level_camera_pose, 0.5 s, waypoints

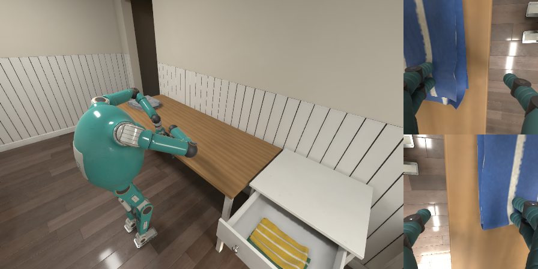R -148 854 1104, 13 98 14, 63 -19 76, 110, tips 0 -64 146, 12 63 147, -12 63 147. L -304 853 1250, 15 98 12, -75 19 -64, 95, tips 0 54 147, 12 -58 149, -12 -57 148. Base. Camera 1666, 2 52 85, 100 -5 0
R463714526513598514563481576110t500500500i500500500m500500500 L424713563515598512425519436095t500500500i500500500m500500500 B500500500

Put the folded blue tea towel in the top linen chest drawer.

Ri500500499m500500499 L424714563515598512425519436110t500509498i500495498m500494498
